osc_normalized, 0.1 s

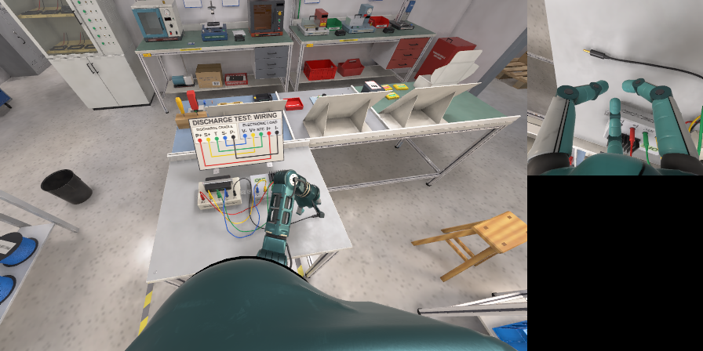R 428 -284 82, 9 -17 -98, 33 94 -13, 25, tips 0 -21 152, 18 11 152, -18 11 152. Base. Camera 102 -19 791, 59 -15 -79, -25 -97 0

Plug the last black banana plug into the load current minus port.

[-0.022, -0.009, -0.014, -0.089, 0.043, 0.049, 0.66, 0.000, 0.000, 0.000, 0.000, 0.000, 0.000, 0.000, 0.000, 0.000, 0.000, 0.000, 0.000]
